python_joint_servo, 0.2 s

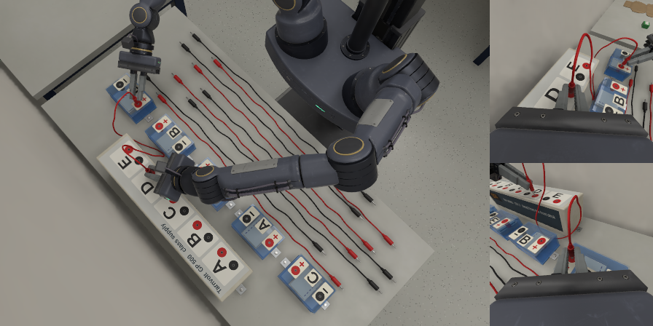R joints 73 55 56 98 6 18 -93, 564 -335 90, 71 50 -49, 58 -81 0, 11. L joints 1 68 33 61 -7 29 -58, 680 -99 146, 34 -73 -59, -91 -43 0, 11. Torso joints 510. Base. Camera 690 268 1131, -20 -21 -96, -73 68 0
right.servo_j([1.278, 0.961, 0.985, 1.713, 0.101, 0.311, -1.616])
right.gripper.move(0.011)
left.servo_j([0.024, 1.182, 0.571, 1.073, -0.119, 0.500, -1.018])
left.gripper.move(0.011)
torso.move(0.510)
base.move(0.000, 0.000, 0.000)

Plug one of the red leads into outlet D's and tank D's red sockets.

right.servo_j([1.279, 0.975, 0.982, 1.711, 0.095, 0.306, -1.622])
right.gripper.move(0.000)
left.servo_j([0.028, 1.191, 0.571, 1.076, -0.121, 0.492, -1.022])
left.gripper.move(0.000)
